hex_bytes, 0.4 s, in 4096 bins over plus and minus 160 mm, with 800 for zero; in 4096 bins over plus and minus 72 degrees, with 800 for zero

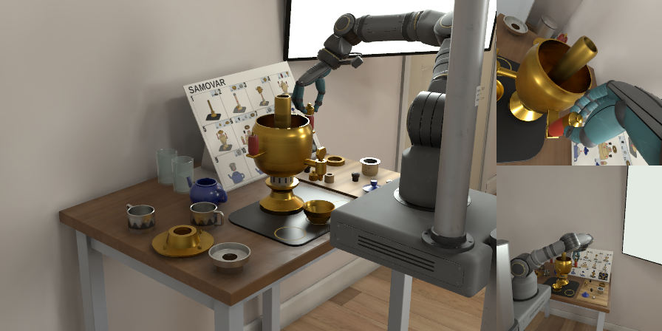R 150 494 1742, 1 100 0, -97 1 -25, 18, tips 13 25 104, 20 55 105, 5 55 105. Base. Camera 730, 0 35 94, 100 1 0

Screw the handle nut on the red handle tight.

8037FE81480A806D00F76800800800800800800800800800800800800
